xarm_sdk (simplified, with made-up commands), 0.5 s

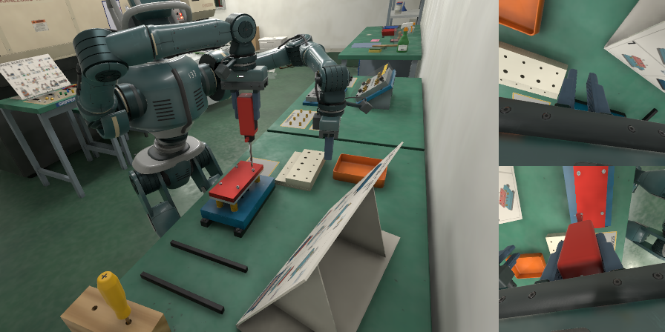R 402 49 290, -1 0 -100, -86 -51 1, 42. L 561 201 162, 1 0 -100, 51 -86 0, 16. Base. Camera 963 -400 565, -67 53 -52, 65 75 -9
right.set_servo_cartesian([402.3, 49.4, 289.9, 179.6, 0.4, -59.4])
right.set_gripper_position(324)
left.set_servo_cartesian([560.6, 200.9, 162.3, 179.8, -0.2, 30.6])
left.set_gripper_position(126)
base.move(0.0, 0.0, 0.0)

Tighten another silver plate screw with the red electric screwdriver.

right.set_servo_cartesian([403.5, 51.5, 285.3, 179.7, 0.5, -59.4])
right.set_gripper_position(239)
left.set_servo_cartesian([560.1, 200.4, 162.6, 179.8, -0.2, 30.6])
base.move(-0.3, 0.1, 0.0)
